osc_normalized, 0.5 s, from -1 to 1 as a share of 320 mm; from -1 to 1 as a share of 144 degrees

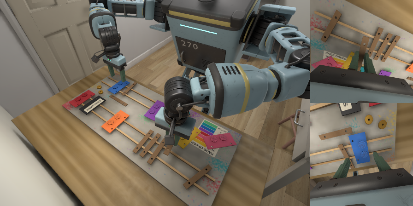R 424 -276 79, 0 0 -100, 0 -100 0, 69. L 574 148 85, 1 0 -100, 15 -99 0, 16. Base. Camera 833 277 561, -55 -43 -72, -60 80 -2

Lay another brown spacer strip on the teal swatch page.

[0.000, 0.000, 0.000, 0.000, 0.000, 0.000, -0.26, -0.350, -0.092, 0.064, 0.000, -0.004, -0.050, 0.80, 0.000, 0.000, 0.000]
